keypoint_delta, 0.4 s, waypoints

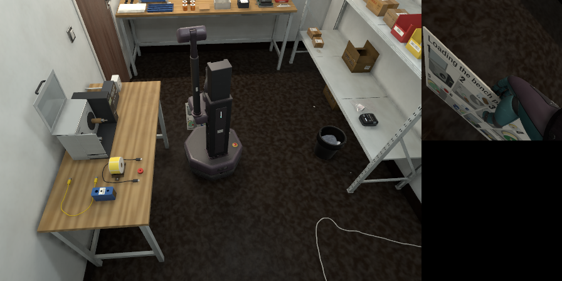R -55 1884 2024, 6 87 -48, -23 48 84, 37, tips 15 21 125, 21 73 126, 4 73 125, -13 73 121, -27 75 109. Base. Camera 2115, 0 77 63, 100 0 0

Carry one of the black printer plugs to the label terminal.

R495423557497478467505513518t500485500i500515500m500515501r500515500l500515500 B500500500
